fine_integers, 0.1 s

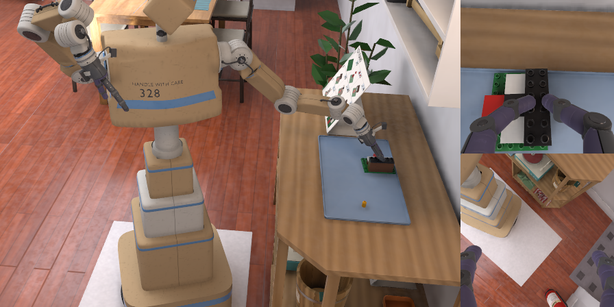R 370 -194 1287, 2 40 -92, 92 36 18, 126, tips 0 -74 146, 0 74 147. L 262 830 859, 19 58 -79, 96 -27 3, 7, tips 0 14 145, 0 -9 145. Base. Camera 1797 -216 2058, -80 21 -57, 25 97 2
36994,-19356,128732,-15859,-24174,-5232,12610,0,-7439,14612,0,7364,14674,26190,82969,85899,-21226,-16203,-7553,659,0,1370,14524,0,-949,14454,0,0,0

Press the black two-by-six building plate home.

36996,-19353,128722,-15857,-24165,-5222,12610,0,-7436,14613,0,7360,14675,26247,82996,86765,-21205,-16206,-7548,4425,0,3070,14624,0,-3149,14654,-9,2,1
